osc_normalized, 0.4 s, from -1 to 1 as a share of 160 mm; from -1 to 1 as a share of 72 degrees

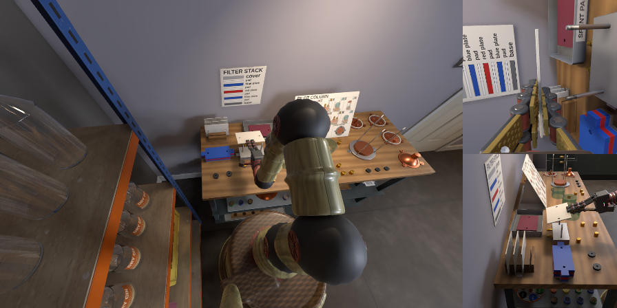R 551 -129 170, 94 -19 -29, -28 8 -96, 3. Base. Camera 42 167 925, 52 -19 -83, -34 -94 0

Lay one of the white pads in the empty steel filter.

[-0.129, -0.089, -0.025, -0.031, -0.090, -0.008, 1.00, 0.000, 0.000, 0.000]
